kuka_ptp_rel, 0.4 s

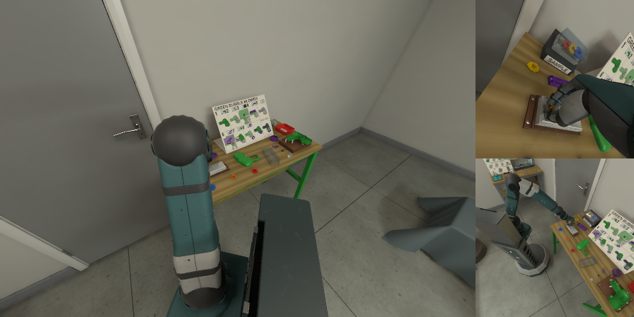R joints 70 17 120 6 0, 254 -485 45, 0 -2 -100, 35 -94 2, 9, tips 16 35 124, 24 60 126, 7 59 125. Torso joints 486. Base. Head -78 40. Camera -43 90 647, 16 -75 -64, -98 -21 0

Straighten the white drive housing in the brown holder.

PTP_REL {A1 0.01, A2 0.03, A3 -0.15, A4 0.12, A5 0.00}
SET_thumb({thumb_x -1.4, thumb_y -8.0, thumb_z 1.7})
SET_index({index_x 1.5, index_y 8.3, index_z 2.2})
SET_middle({middle_x 0.0, middle_y 1.4, middle_z 0.6})
